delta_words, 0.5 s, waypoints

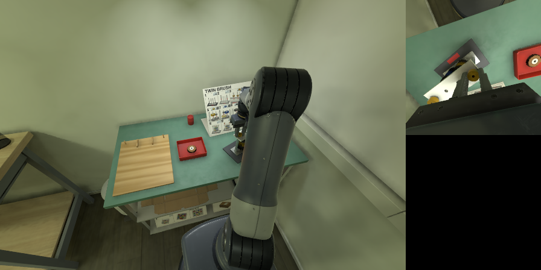R 189 560 548, 0 100 0, -97 0 -25, 25. Base. Head -16 46. Camera 1543, 0 72 69, 100 0 0

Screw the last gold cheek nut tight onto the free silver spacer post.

R right 0 cw 9 close 10 E499500
